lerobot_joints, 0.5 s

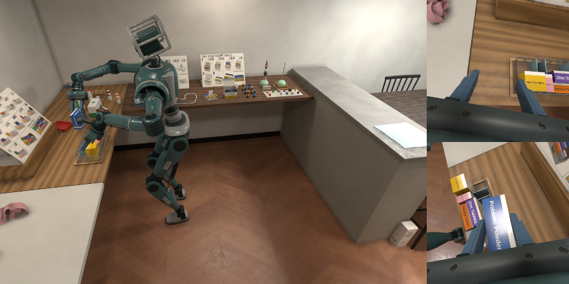R joints 86 29 -83 86 -77 59 -27, 531 10 1021, 10 62 -78, 99 -17 0, 42. L joints 64 97 -71 135 -118 51 41, 411 349 994, 63 -9 -77, -14 -99 0, 66. Torso joints 402. Base. Camera -55 1516 1776, -15 -80 -58, -98 17 1
{"right_j1.pos": 85.9, "right_j2.pos": 28.6, "right_j3.pos": -82.9, "right_j4.pos": 86.3, "right_j5.pos": -77.2, "right_j6.pos": 59.4, "right_j7.pos": -26.9, "right_grip.pos": 38, "left_j1.pos": 64.2, "left_j2.pos": 97.0, "left_j3.pos": -71.0, "left_j4.pos": 135.3, "left_j5.pos": -117.7, "left_j6.pos": 50.6, "left_j7.pos": 41.0, "left_grip.pos": 60, "t1.pos": 401.6, "forward.pos": 0.0, "left.pos": 0.0, "turn_left.pos": 0.0}

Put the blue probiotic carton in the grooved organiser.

{"right_j1.pos": 85.5, "right_j2.pos": 17.4, "right_j3.pos": -84.3, "right_j4.pos": 82.7, "right_j5.pos": -77.2, "right_j6.pos": 58.9, "right_j7.pos": -28.4, "right_grip.pos": 29, "left_j1.pos": 64.2, "left_j2.pos": 97.0, "left_j3.pos": -70.9, "left_j4.pos": 135.4, "left_j5.pos": -117.6, "left_j6.pos": 50.7, "left_j7.pos": 41.0, "left_grip.pos": 60, "t1.pos": 400.7, "forward.pos": 0.1, "left.pos": -0.2, "turn_left.pos": 0.0}
